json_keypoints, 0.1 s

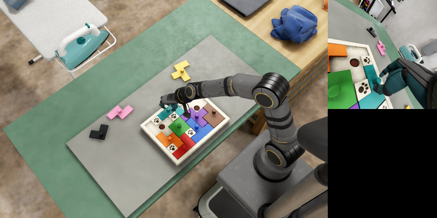R 510 134 65, 2 -1 -100, 87 50 1, 14, tips 13 21 104, 13 58 105, 6 37 59. Base. Camera 4 559 1323, 36 -29 -89, -66 -75 -3
{"arm": {"points": [507.2, 136.1, 184.6, 495.1, 126.0, 64.4, 524.4, 142.8, 64.8], "thumb": [12.5, 20.9, 104.3], "index": [13.1, 57.6, 105.3], "middle": [5.6, 37.1, 59.0]}, "base": [0.0, 0.0, 0.000]}

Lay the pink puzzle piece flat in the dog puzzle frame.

{"arm": {"points": [506.7, 135.8, 212.2, 494.4, 125.6, 92.1, 524.0, 142.7, 92.4], "thumb": [12.7, 21.0, 104.3], "index": [13.1, 58.0, 105.3], "middle": [4.8, 37.0, 61.1]}, "base": [0.0, -0.1, 0.000]}
